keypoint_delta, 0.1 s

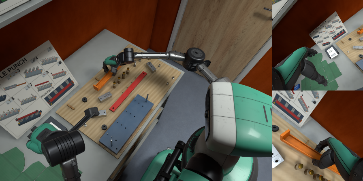R -74 888 716, -1 100 1, -84 -2 54, 28, tips 15 24 125, 24 66 126, 7 67 126, -10 40 60, -21 40 54. L -188 593 192, 0 100 0, 83 0 -56, 96, tips 15 12 123, 21 -106 124, 4 -106 125, -13 -107 122, -28 -104 102. Base. Camera 1813, 7 83 56, 100 -8 0

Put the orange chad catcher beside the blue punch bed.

R509444502489501507511501485t501511498i499494499m500495498r500501498l500500498 L500500500 B500500500
